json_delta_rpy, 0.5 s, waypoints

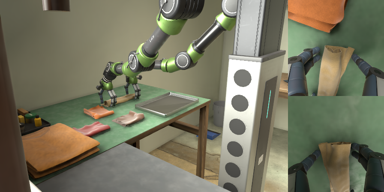R 742 -151 20, 0 0 -100, -100 4 0, 79, tips 0 -49 146, 12 48 147, -12 47 147. L 748 59 21, 0 0 -100, 100 10 0, 79, tips 0 49 145, 12 -48 147, -12 -48 147. Base. Camera -462 975 534, 66 -68 -30, -72 -69 -1

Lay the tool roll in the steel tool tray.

{"right": {"position": {"x": 0.2, "y": 0.2, "z": -3.5}, "grip": 0.62, "thumb": {"thumb_x": 0.0, "thumb_y": 1.4, "thumb_z": 0.0}, "index": {"index_x": 0.0, "index_y": -1.8, "index_z": 0.0}, "middle": {"middle_x": 0.0, "middle_y": -1.8, "middle_z": 0.0}}, "left": {"position": {"x": -0.3, "y": 1.0, "z": -3.8}, "grip": 0.62, "thumb": {"thumb_x": 0.0, "thumb_y": -1.9, "thumb_z": 0.0}, "index": {"index_x": 0.0, "index_y": 1.8, "index_z": 0.0}, "middle": {"middle_x": 0.0, "middle_y": 1.8, "middle_z": 0.0}}}
